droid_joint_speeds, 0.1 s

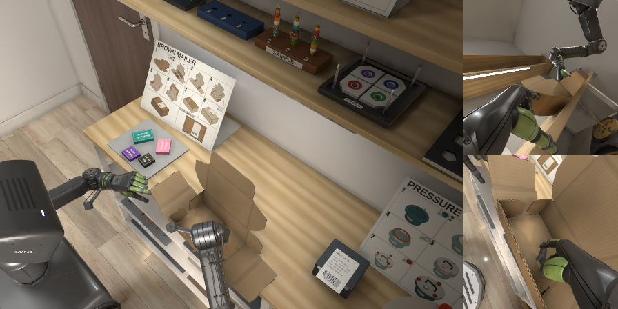R joints 33 21 -43 117 32 -99 26, 405 -59 824, -17 -9 -98, 85 49 -19, 0, tips 33 78 95, 29 110 122, 5 41 64, -10 38 59, -22 37 54. L joints -11 39 2 93 142 -64 -114, 393 233 828, 50 -72 -48, -9 51 -85, 67, tips 15 10 124, 15 -100 125, 6 -44 74, -10 -40 66, -22 -39 60. Torso joints 378. Base. Camera 73 -474 1876, 47 46 -75, 70 -72 0

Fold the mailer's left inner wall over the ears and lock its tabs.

[0.00, 0.00, 0.00, 0.00, 0.00, 0.00, 0.00, 1.00, 0.000, 0.000, 0.000, 0.000, 0.000, 0.000, 0.000, 0.000, 0.000, 0.000, 0.000, 0.000, 0.000, 0.000, 0.000, 0.37, 0.36, -0.28, 0.35, -0.25, 0.10, 0.58, 0.38, 0.000, -0.053, 0.014, 0.000, 0.049, 0.012, 0.000, 0.000, -0.011, 0.000, 0.001, -0.010, 0.008, 0.001, -0.010, 0.000, 0.000, 0.000, 0.00]
